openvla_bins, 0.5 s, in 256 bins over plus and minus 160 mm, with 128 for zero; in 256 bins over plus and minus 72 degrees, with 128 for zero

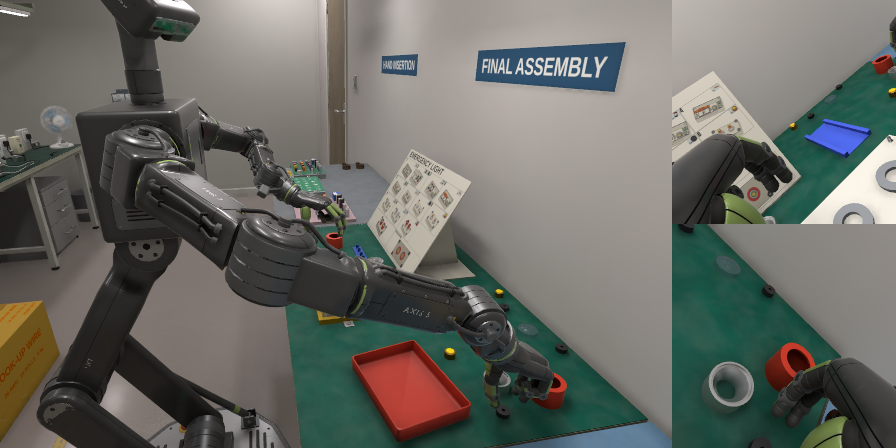R 288 288 684, 1 93 37, 94 -14 31, 36, tips 15 21 124, 24 72 125, 6 72 125, -10 40 66, -21 40 59. L -23 30 1087, 35 92 15, -91 30 30, 61, tips 15 -9 125, 23 -85 126, 6 -84 125, -10 -40 66, -22 -39 60. Base. Camera 564, -1 -93 -37

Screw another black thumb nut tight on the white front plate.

126 146 134 128 129 128 95 128 128 128 128 128 128 128 128 128 128 128 128 128 128 128 128 128 128 128 128 128 161 128 128 128 128 128 128 128 128 128 128 128 128 128 128 128 128 128 128
